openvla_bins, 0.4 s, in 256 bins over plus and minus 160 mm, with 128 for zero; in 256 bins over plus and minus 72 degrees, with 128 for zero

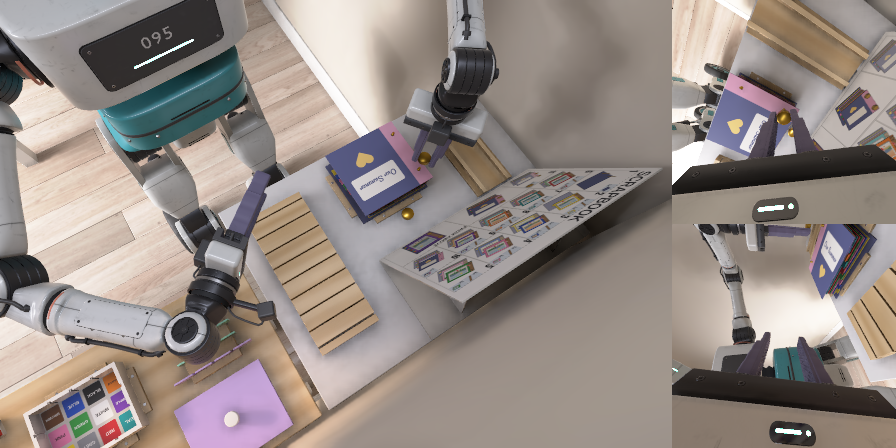R -128 -58 699, 26 -83 49, -24 44 87, 50. L 182 -137 851, -4 33 94, 93 35 -8, 25. Base. Camera 859, 4 -33 -94

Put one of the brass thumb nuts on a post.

128 128 128 128 128 128 100 126 137 150 128 128 128 25 128 128 128
